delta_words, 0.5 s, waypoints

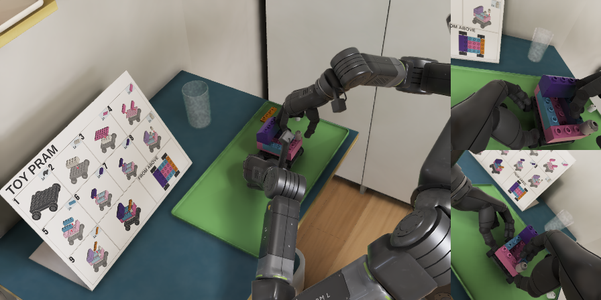R 105 935 959, -4 100 -1, -98 -3 19, 31, tips 15 24 124, 23 69 126, 7 71 125, -10 41 62, -21 40 56. L 34 993 913, 36 64 68, 91 -11 -39, 45, tips 16 -16 124, 24 -76 125, 7 -77 125, -10 -40 66, -21 -39 59. Base. Camera 1034, -6 71 70, 100 8 0

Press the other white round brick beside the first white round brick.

R right 1 up 20 away 11 ccw 2 close 2t500500500i500500500m500498500r500500503l500500502 L down 4 tipaway 0 close 2t494499500i500500500r500500499l500500500 B500500500
